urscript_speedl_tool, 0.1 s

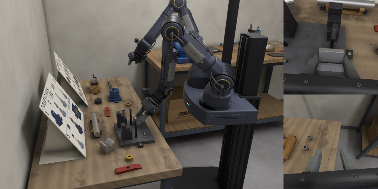R -62 497 1672, -35 68 64, 88 0 48, 42. L -24 651 1154, -65 74 -17, -26 0 97, 50. Base. Camera 1542, 0 40 92, 100 0 0

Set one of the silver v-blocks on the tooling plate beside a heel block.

speedl(in_tool([0.000, 0.000, 0.000, 0.00, 0.00, 0.00]), a=5) # right
rq_move(158) # right
speedl(in_tool([0.000, 0.000, 0.000, 0.00, 0.00, 0.00]), a=5) # left
rq_move(84) # left
set_base([0.000, 0.000, 0.00])
